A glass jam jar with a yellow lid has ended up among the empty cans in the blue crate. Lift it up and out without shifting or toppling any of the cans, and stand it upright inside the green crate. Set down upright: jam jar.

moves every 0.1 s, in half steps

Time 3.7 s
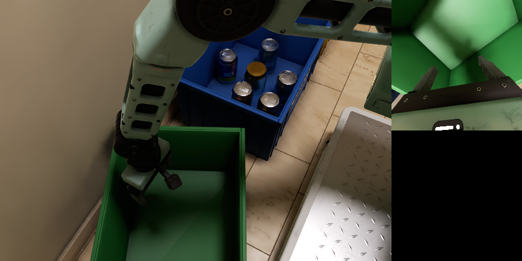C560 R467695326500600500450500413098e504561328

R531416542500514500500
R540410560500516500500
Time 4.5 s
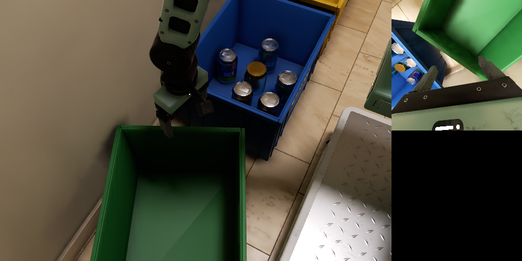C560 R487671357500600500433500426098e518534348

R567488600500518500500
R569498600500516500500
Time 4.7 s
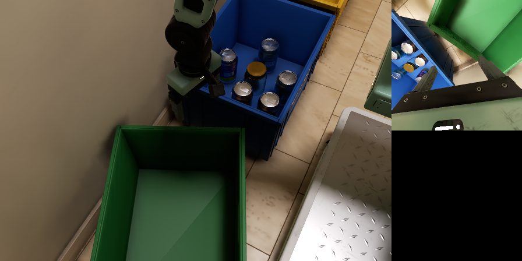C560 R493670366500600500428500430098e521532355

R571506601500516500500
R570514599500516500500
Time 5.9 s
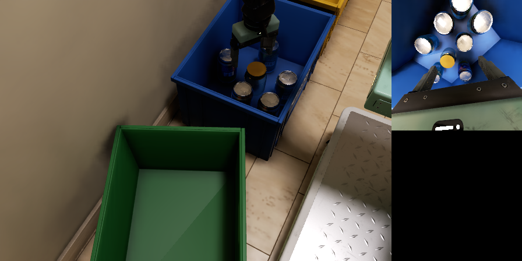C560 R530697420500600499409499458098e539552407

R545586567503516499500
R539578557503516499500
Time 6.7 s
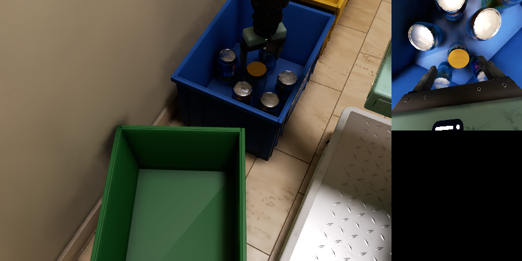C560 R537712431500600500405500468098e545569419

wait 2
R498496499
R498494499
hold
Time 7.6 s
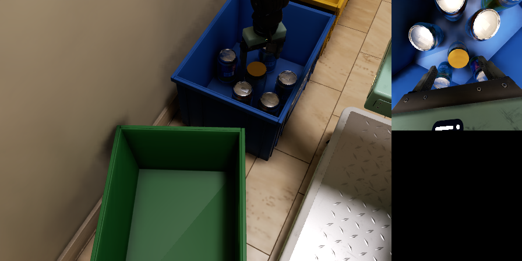C560 R537712431500600500405500468098e545569418

R495514502
R489532504
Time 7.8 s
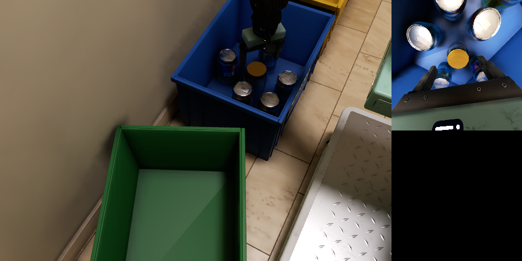C560 R536714431500600500405500468098e545570419

R490558502501498498500
R495576502
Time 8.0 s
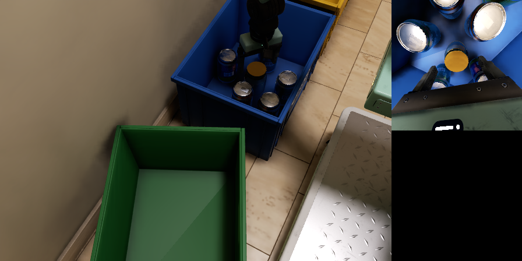C560 R535720431500600500405500468098e543575419

R497580501
R499570502
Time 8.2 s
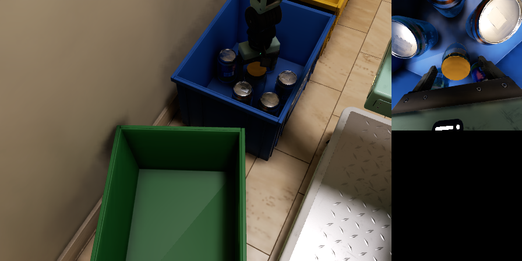C560 R535728431501600500405501468098e542583419

R500552500
R500534500
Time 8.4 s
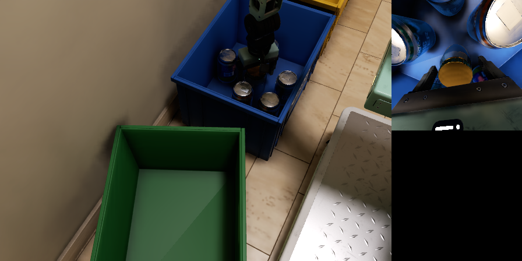C560 R535733431501600500405501467098e542589420

R500516500
hold
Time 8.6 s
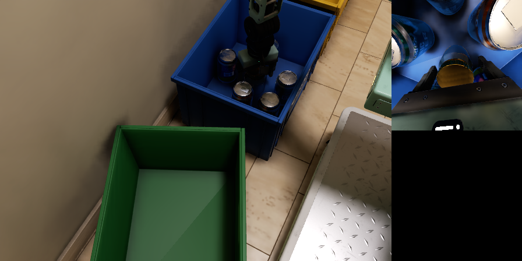C560 R535735431501600500405501467098e542591420

hold
R500498500500500500460
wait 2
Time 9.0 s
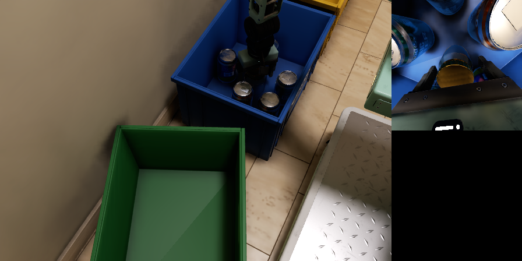C560 R535735431501600500405501467098e542592420

hold
hold
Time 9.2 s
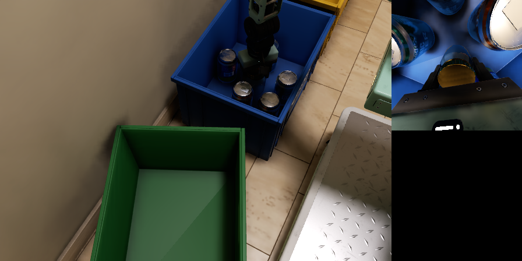C560 R535735431501600500405501467069e541592419

hold
hold
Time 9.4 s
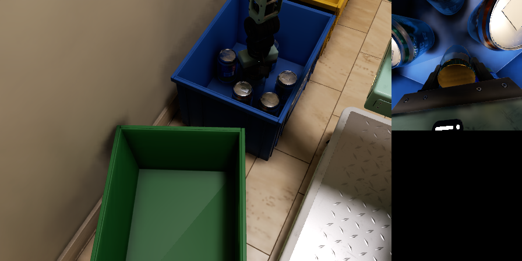C560 R535735431501600500405501467069e541592420

hold
R500478500
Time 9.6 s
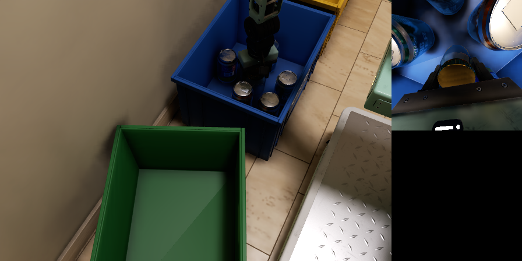C560 R535735431501600500405501467069e542592420

R500456500
R500422500
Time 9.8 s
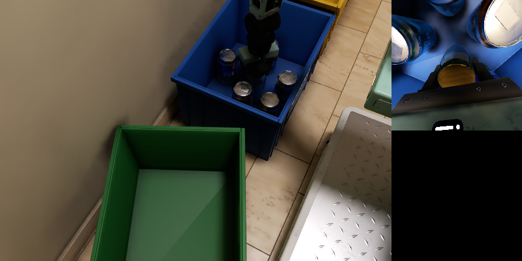C560 R535730431501600500405501467069e542588420

R500396500
R500378500
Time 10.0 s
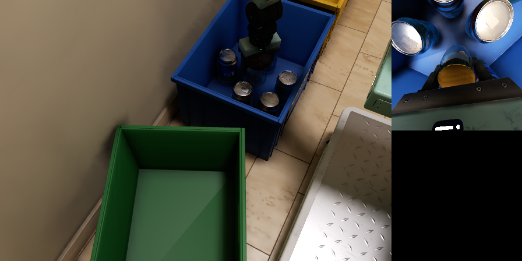C560 R535719431500600500405500467069e542579419

R499374497
R493378483
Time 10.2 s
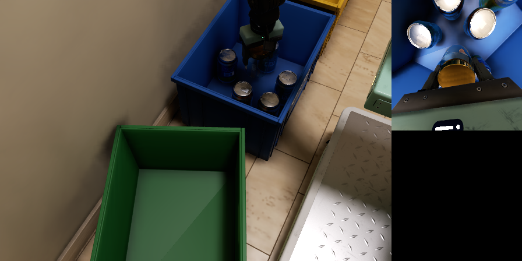C560 R535707431500600500405500468069e543568417

R485380468
R474392447
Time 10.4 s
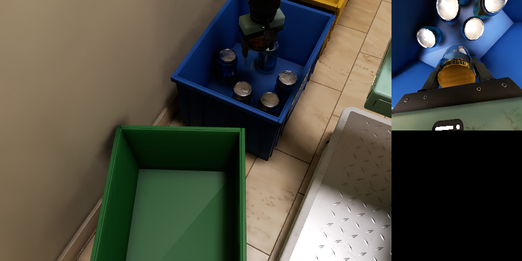C560 R533696427500600500405501467069e543556412

R466404432
R457412419
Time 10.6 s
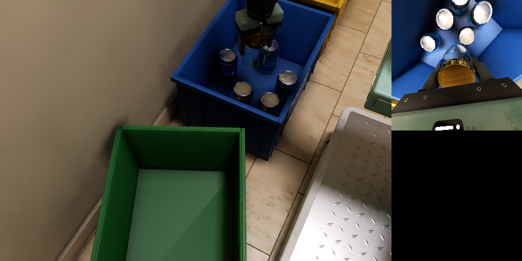C560 R531689422500600500405501468069e541547406

R455420414
R454428408
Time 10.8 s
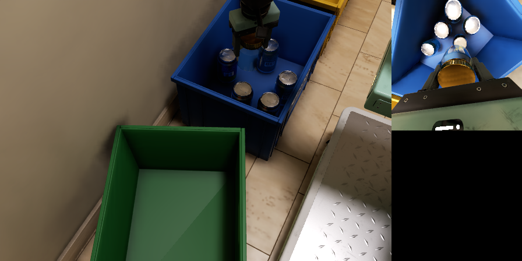C560 R525680412501600500405501467069e539540397

R452434403
R449440399499500502500
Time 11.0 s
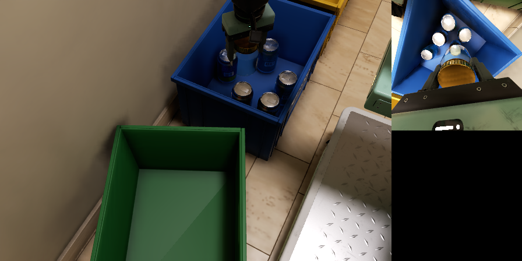C560 R521674402501600500405501467069e536534388

R449448399
R448454397
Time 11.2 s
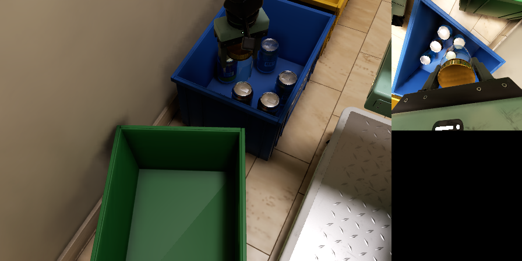C560 R516669392500600500405500468069e534529379

R445460393
R444468390
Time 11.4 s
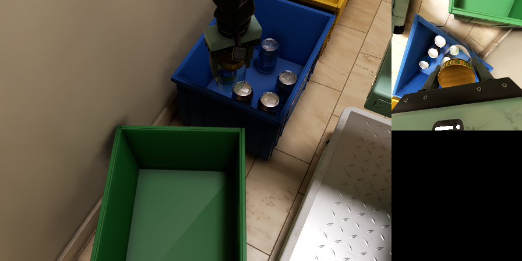C560 R510665382500600500405500468069e532526370

R444474390
R443484390
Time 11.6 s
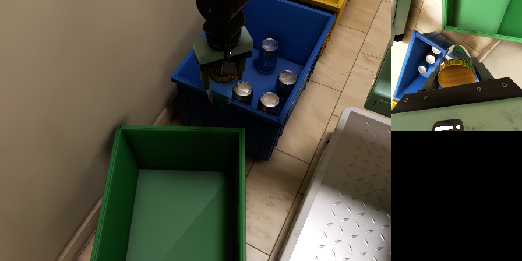C560 R506664374500600500405500468069e530524360

R443492390
R444506390
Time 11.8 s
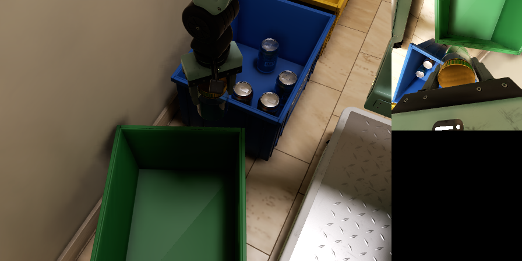C560 R499663360500600500405500468069e528524350

R446518391
R446534396
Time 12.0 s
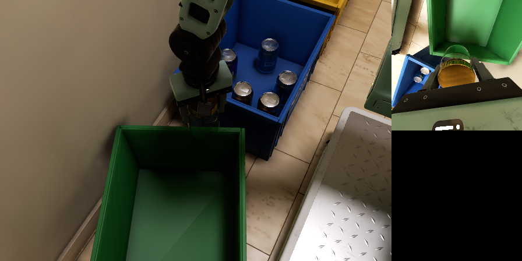C560 R494665350500600500405500468069e525526342

R448550401
R455568411
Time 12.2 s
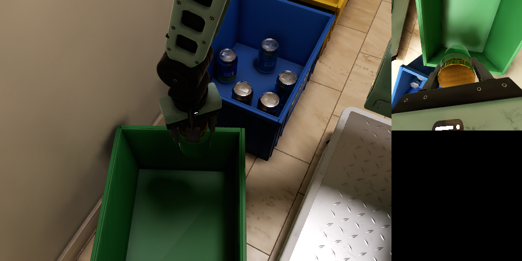C560 R489671341500600500405500468069e521531334

R461582421
R467596435
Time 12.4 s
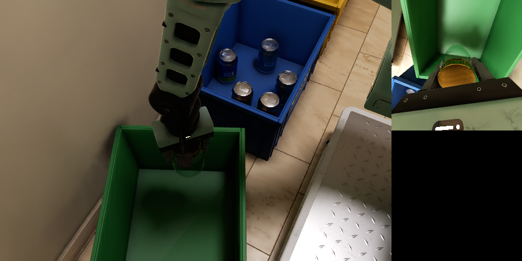C560 R486679333500600500405500468069e515538329

R474604449
R479614461
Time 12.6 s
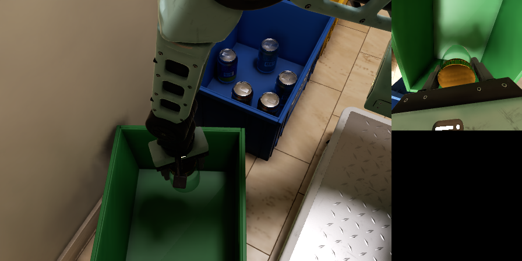C560 R483690328500600500405500468069e510548325

R483616472
R490620480
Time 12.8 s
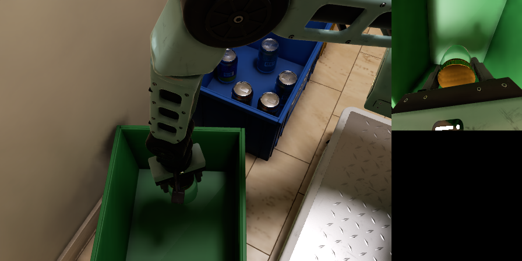C560 R482699326500600500405500468069e506559323

R493614488
R496596494
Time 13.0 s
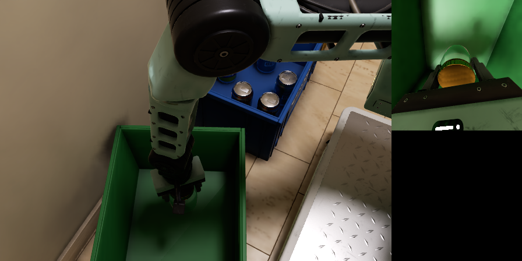C560 R481714324500600500405500468069e502570323

R498570499
R500538500
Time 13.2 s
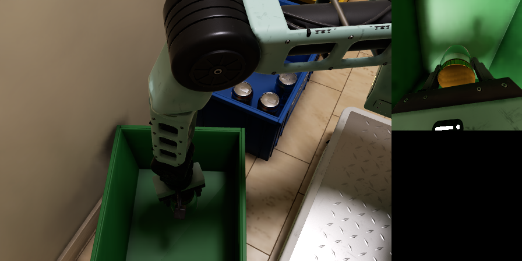C560 R481720324500600500405500468069e501577323

hold
hold
R500496500500502500500
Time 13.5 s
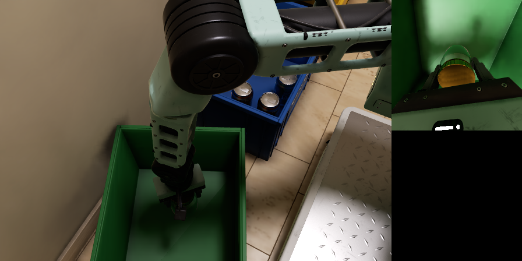C560 R481721324500600500405500468069e501579323

hold
hold
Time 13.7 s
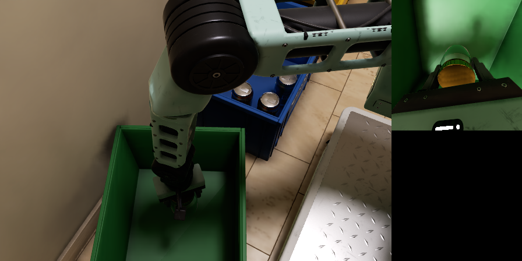C560 R481721324500600500405500468069e501579323

R500522500
R500548500
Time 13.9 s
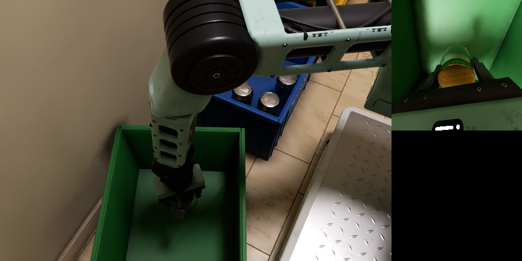C560 R481722324500600500405500468069e500580323

R503562499
R500556500
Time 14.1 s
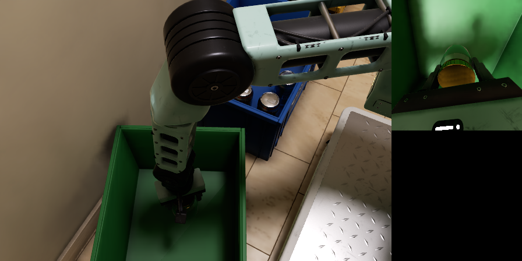C560 R481728324500600500405500468069e500586323

R500542500
R500528500
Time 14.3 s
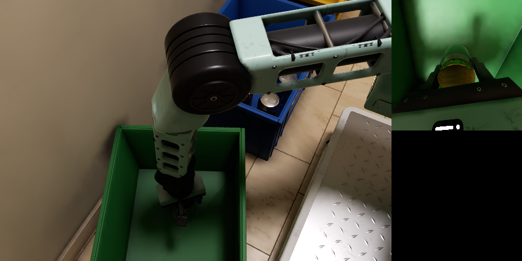C560 R481733324500600500405500468069e500591323

R500512500
hold
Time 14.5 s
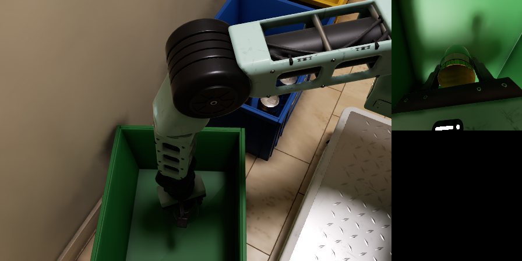C560 R481735324500600500405500468069e500593323

hold
R500500500502500501527
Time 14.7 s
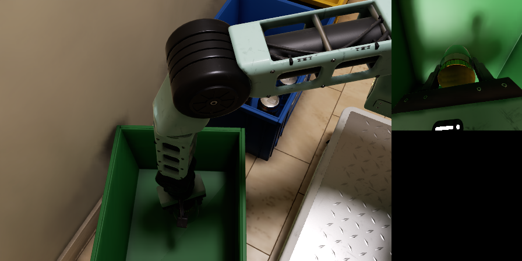C560 R481735324500600500405500468069e500593323

hold
hold
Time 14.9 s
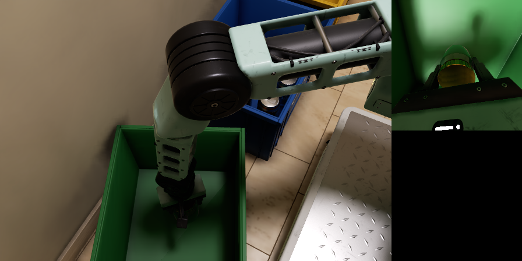C560 R481735324500600500405500469078e500593322

hold
hold
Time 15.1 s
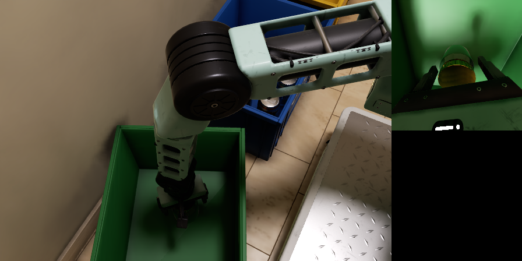C560 R481735324500600501405500469096e500593323

hold
R500488500
R500470500
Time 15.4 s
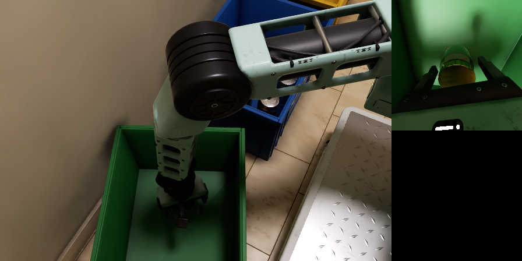C560 R481735324500600501405500468096e500593322

R500444500
R500420500
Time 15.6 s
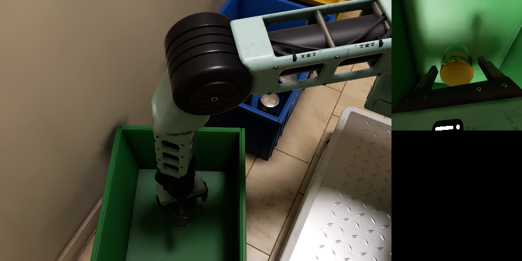C560 R481730324500600501405500468096e500588323

R500402500
R500392500
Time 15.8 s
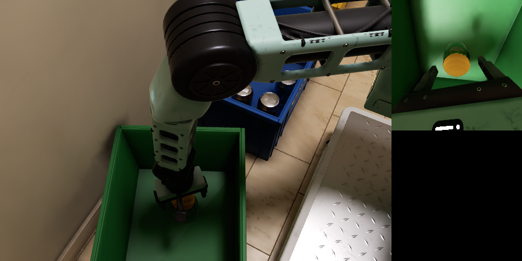C560 R481721324499600500405500468096e501579322

R503394499
R503392499
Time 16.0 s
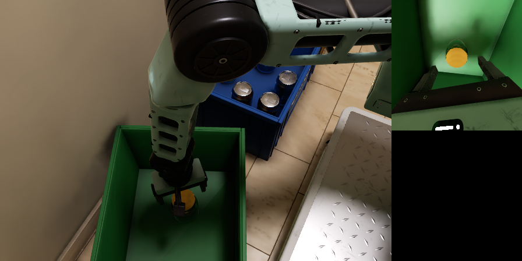C560 R481710324499600500405500468096e503569322

R503394499
R500396500
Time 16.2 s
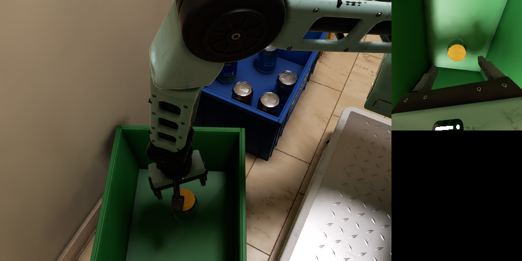C560 R481700324499600500405500468096e506560321

R500408500
R500428500e528440502
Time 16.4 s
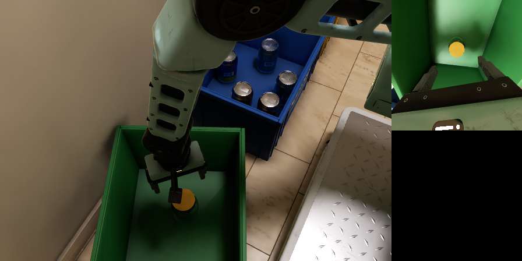C560 R481691324499600500405500468096e510551320

R500456500e517464506
R500480500e507484504
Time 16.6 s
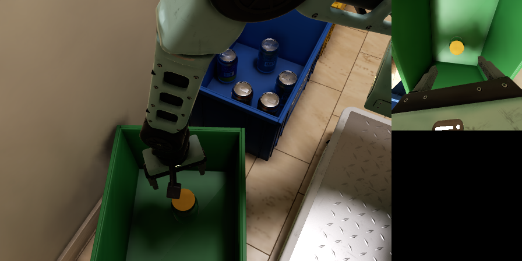C560 R481686324499600501405500468096e512547321

Re503496499
hold
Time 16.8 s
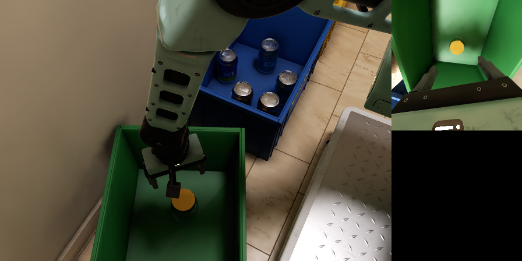C560 R481685324500600501405500468096e512547321

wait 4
R502500501
hold
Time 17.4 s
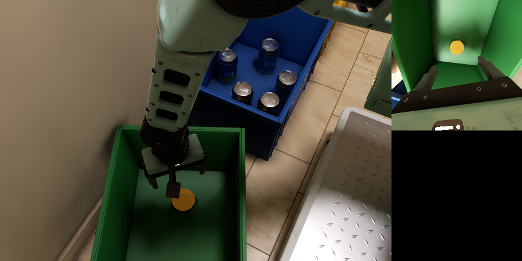C560 R481685324500600501405500468096e512547321

hold
hold
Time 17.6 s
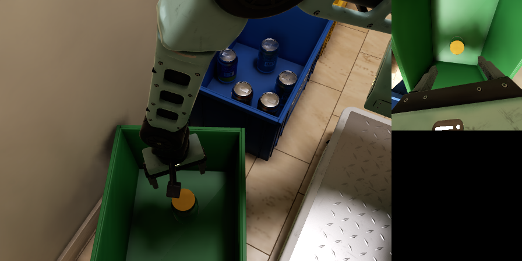C560 R481685324500600501405500468096e512547321

hold
hold
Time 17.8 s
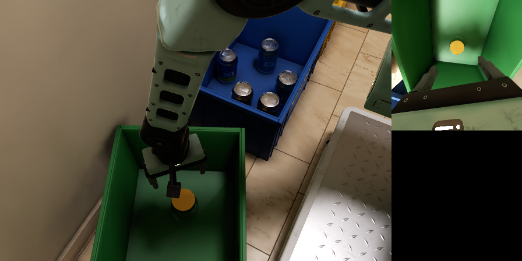C560 R481685324500600501405500468096e512547321

hold
hold
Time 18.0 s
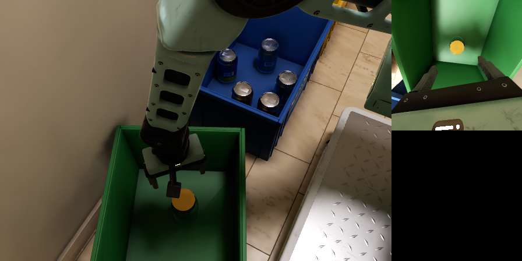C560 R481685324500600501405500468096e512547321

hold
hold
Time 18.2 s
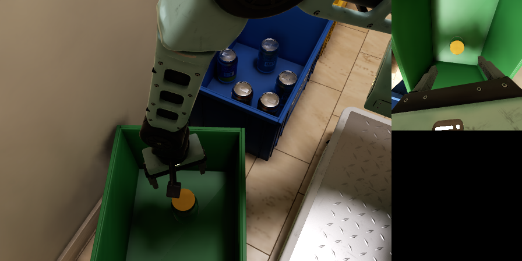C560 R481685324500600501405500468096e512547321

done
